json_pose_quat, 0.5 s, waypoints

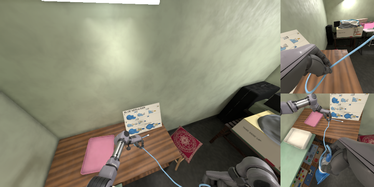R 299 -295 416, -72 28 -63, 68 46 -57, 26, tips 14 25 125, 22 65 125, 5 68 126, -12 43 56, -28 40 51. L 569 28 166, -23 -45 -86, -75 65 -14, 0, tips 15 -37 126, 21 -53 126, 5 -51 127, -12 -43 56, -28 -40 51. Base. Head 6 40. Camera 245 9 1028, 76 8 -64, 10 -99 0
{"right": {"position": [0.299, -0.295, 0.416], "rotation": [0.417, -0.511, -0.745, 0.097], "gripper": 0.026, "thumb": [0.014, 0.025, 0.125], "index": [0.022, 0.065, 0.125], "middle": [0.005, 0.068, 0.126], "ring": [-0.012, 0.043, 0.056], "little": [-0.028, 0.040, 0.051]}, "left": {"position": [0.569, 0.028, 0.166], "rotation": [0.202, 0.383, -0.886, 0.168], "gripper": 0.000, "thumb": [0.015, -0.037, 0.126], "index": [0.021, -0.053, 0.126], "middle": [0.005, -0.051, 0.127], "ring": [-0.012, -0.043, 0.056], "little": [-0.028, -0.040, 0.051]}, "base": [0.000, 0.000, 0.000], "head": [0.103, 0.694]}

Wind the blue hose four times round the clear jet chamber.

{"right": {"position": [0.302, -0.299, 0.413], "rotation": [0.401, -0.514, -0.751, 0.101], "gripper": 0.012, "thumb": [0.019, 0.062, 0.111], "index": [0.021, 0.048, 0.119], "middle": [0.005, 0.049, 0.118], "little": [-0.027, 0.040, 0.051]}, "left": {"position": [0.569, 0.030, 0.166], "rotation": [0.199, 0.381, -0.888, 0.164], "thumb": [0.016, -0.055, 0.120], "index": [0.020, -0.045, 0.123], "middle": [0.005, -0.043, 0.123], "little": [-0.027, -0.039, 0.051]}, "head": [0.101, 0.694]}
